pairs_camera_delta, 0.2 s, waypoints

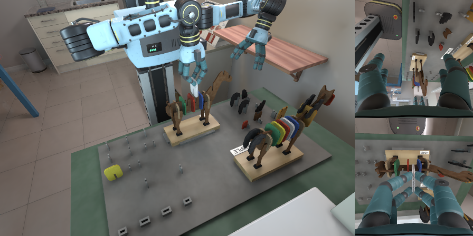R 58 -139 653, 14 70 70, 90 -39 21, 0, tips 19 -8 129, 19 7 131, -19 6 130, -19 -8 130. L 301 -251 801, -29 83 47, 53 55 -65, 112, tips 19 66 131, 19 -66 131, -19 -66 131, -19 66 131. Base. Camera 1419, -7 -73 -68

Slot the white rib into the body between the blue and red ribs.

R: position x=+4 y=+0 z=+4 rotation rx=-0.3 ry=-0.8 rz=+0.2 thumb thumb_x=+0 thumb_y=+27 thumb_z=-18 index index_x=+0 index_y=-41 index_z=-37 middle middle_x=+0 middle_y=-40 middle_z=-36 ring ring_x=+0 ring_y=+41 ring_z=-36 | L: position x=+0 y=+0 z=+0 | base forward=+0 left=+0 turn_left=+0.0
